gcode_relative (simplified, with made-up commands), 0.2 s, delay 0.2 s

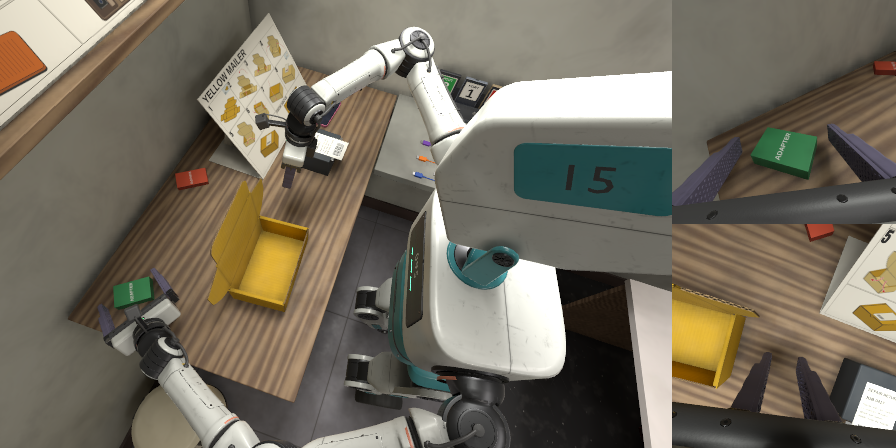R 455 -269 142, 17 1 -99, 4 -100 0, 36. L 774 84 41, 71 -52 -47, -59 -80 0, 124. Base. Camera 309 239 874, 0 -47 -88, -98 -16 9

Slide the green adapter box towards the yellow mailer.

T2 G91 G1 X0.0 Y0.0 Z-1.3 A0.0 B0.0 C0.0 S119.0
